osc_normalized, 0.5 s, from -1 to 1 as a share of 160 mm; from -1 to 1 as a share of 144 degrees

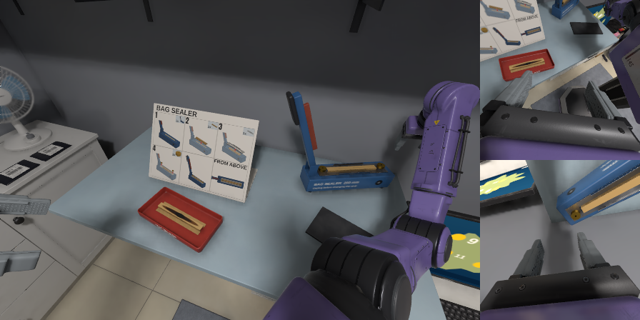R 94 -823 1056, 5 -42 -91, 92 37 -12, 60. L 449 47 1167, -22 -75 -62, -97 26 3, 94. Base. Camera 110 -59 1451, 54 -54 -65, -71 -71 0

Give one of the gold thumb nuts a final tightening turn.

[-0.004, 0.006, 0.003, 0.000, 0.000, 0.000, -0.29, 0.000, 0.000, 0.000, 0.000, 0.000, 0.000, -1.00, 0.000, 0.000, 0.000]
